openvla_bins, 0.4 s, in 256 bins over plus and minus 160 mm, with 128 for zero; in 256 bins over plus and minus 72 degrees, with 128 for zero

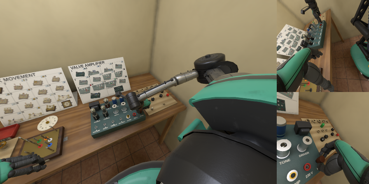R 14 116 604, -2 73 68, 51 -58 64, 24, tips 14 27 124, 24 66 125, 6 67 125, -10 42 58, -22 41 53. L -384 298 298, -1 73 68, -62 53 -58, 96, tips 15 12 123, 21 -106 124, 4 -106 125, -13 -107 122, -28 -104 102. Base. Head -37 42. Camera 588, 1 -73 -68

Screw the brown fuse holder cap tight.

128 128 129 128 107 108 70 128 127 128 128 128 128 128 129 128 128 127 131 128 128 131 128 128 128 128 128 128 255 128 128 128 128 128 128 128 128 128 128 128 128 128 128 128 128 128 128 128 128
